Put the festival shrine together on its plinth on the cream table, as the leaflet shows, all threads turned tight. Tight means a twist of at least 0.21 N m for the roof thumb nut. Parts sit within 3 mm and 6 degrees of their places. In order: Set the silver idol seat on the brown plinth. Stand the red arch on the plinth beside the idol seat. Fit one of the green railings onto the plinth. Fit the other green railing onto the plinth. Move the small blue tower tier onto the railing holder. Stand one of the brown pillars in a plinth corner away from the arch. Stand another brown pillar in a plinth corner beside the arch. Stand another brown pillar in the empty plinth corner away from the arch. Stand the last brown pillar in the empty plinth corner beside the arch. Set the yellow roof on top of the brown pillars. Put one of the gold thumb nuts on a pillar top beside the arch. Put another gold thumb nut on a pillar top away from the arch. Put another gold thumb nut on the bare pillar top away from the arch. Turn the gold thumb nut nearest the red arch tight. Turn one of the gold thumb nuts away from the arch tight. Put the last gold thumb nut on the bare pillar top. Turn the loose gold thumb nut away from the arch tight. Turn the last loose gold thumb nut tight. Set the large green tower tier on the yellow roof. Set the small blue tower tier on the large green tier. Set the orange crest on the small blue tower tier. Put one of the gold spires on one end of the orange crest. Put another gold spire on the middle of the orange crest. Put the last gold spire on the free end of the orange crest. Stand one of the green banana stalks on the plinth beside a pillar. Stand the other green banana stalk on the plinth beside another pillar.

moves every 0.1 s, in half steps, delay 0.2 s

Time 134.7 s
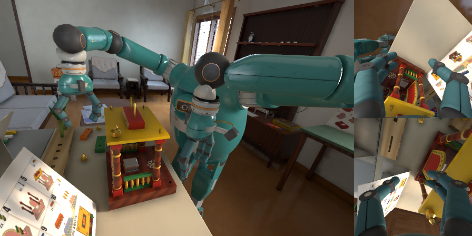C522 R426565377502600501569498573057t500463645i512537647m488537647e429502450 L519566337500600500440500420066t500542645i512459647m488459647e592504324

R454572561498512502500
R461574565498510500500
R464578569500510500500
R468578570500510502500
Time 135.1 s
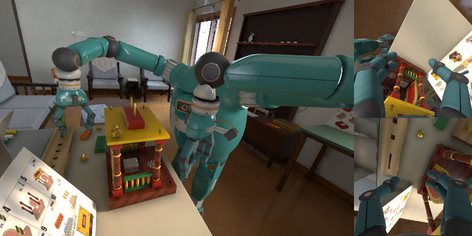C522 R415581390501600500574499567057t500463645i512537647m488537647e422508463 L519566337500600500440500420066t500542645i512459647m488459647e592504324

R473578568500508502500
R475580567500506500500
R476584563500506500500
R479590553e494532527
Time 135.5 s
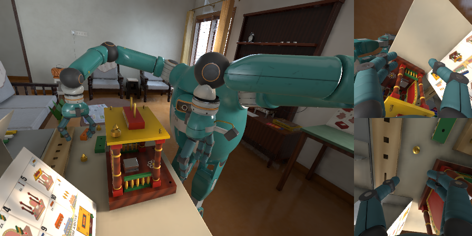C522 R409597405500600500578500562057t500463645i512537647m488537647e418515475 L519566337500600500440500420066t500542645i512459647m488459647e592504324

R484586538500504500500
R491570521
R499552508
R500524500
